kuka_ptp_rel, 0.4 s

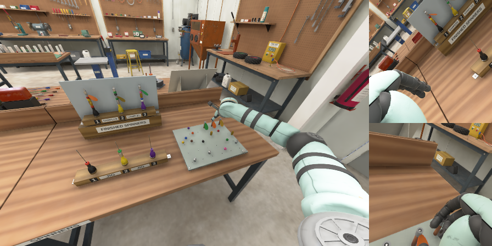R joints 55 67 -45 80 63 -73 117, 651 -427 104, 35 24 -91, 55 -83 -1, 14, tips 14 21 91, 14 58 92, 5 36 62. L joints -35 84 81 132 131 -105 64, 307 401 318, 0 0 -100, -100 0 0, 81, tips 13 10 103, 18 -89 104, 3 -90 105. Torso joints 227. Base. Head -20 32. Camera 153 -31 549, 71 -29 -63, -34 -94 5

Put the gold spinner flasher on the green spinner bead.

R: PTP_REL {A1 1.68, A2 -3.49, A3 -1.73, A4 -16.65, A5 -2.66, A6 5.64, A7 -2.11}
R: GRIP(13.9)
L: PTP_REL {A1 -0.01, A2 -0.02, A3 0.12, A4 0.00, A5 0.10, A6 -0.08, A7 0.03}
